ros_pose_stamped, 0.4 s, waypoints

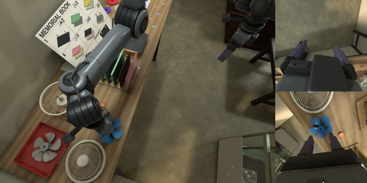R 192 -625 951, 0 0 -100, -100 -5 0, 52. L 391 -34 1019, 0 0 -100, 0 -100 0, 94. Base. Camera 350 -611 1490, -26 32 -91, 76 65 1
right_pose: {position: {x: 0.1923, y: -0.6252, z: 0.9509}, orientation: {x: 0.725, y: -0.689, z: -0.001, w: 0.002}}
right_gripper: {position: 0.0522}
left_pose: {position: {x: 0.3909, y: -0.0339, z: 1.0191}, orientation: {x: -1.000, y: 0.000, z: 0.000, w: 0.001}}
left_gripper: {position: 0.0940}
base: {forward: 0.0000, left: 0.0000, turn_left: 0.000}

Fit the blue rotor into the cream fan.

right_pose: {position: {x: 0.1929, y: -0.6204, z: 0.8510}, orientation: {x: 0.725, y: -0.689, z: 0.000, w: -0.001}}
left_pose: {position: {x: 0.3906, y: -0.0345, z: 1.0192}, orientation: {x: -1.000, y: 0.000, z: 0.000, w: 0.000}}
base: {forward: -0.0001, left: 0.0000, turn_left: 0.000}
